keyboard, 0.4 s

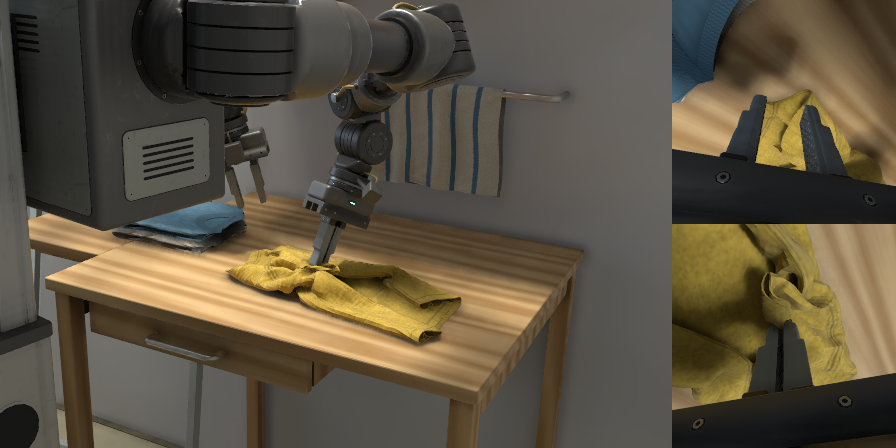R -15 474 1277, -32 91 -26, -70 -41 -58, 2. L -144 427 1468, 27 96 0, 96 -27 0, 31. Base. Camera 524, 1 31 95, 100 -3 0

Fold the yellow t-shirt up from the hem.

R> a9 r8 w11 k2 q1 j2 x1
